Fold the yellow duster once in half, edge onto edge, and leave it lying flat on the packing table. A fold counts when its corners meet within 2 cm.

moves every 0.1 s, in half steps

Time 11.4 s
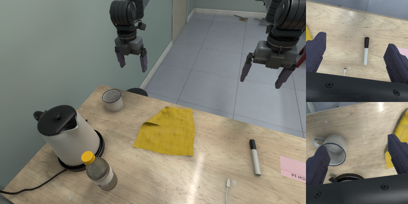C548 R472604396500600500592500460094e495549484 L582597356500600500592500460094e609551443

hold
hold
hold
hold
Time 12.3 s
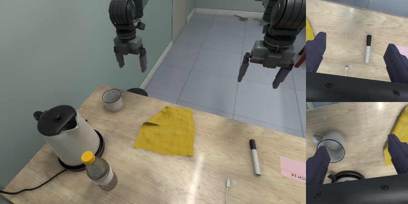C548 R471602393499600497592500462094e494548482 L578596356499600497592500462094e609551442

R497462421480492507500 L427470458480492507500
R498456408477490508460 L417466452477490508460
R497454405476490507462 L413464450476490507460
R500454409476490507500 L417466452476490507470
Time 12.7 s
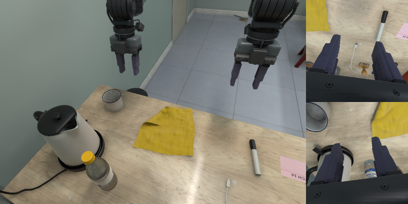C548 R470593374495598481595499468040e493544473 L560589346495598480595498469045e605548436

R499454406476490507500 L414466453476490507500
R499454406476490507500 L414464453476490507500
R498454408476490507500 L415464451477490508500
R500458413477490505500 L421468457477492508500
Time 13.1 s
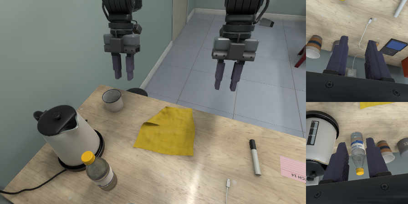C548 R470583353491592462597499476031e492537462 L541582335492592462597499477030e600544426

R499464422479492505500 L428470461480494507500
R499474447486494504500 L449480472485494506500
R499482468491496504500 L468486483491496504500
R500494487495498502500 L487496495
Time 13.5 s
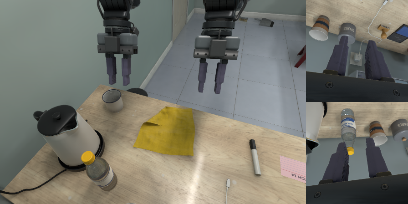C548 R470577340490587452598500481031e491532456 L529577328491587451598500481030e595540421

R502500496
hold
hold
hold
R499506502 L500504500
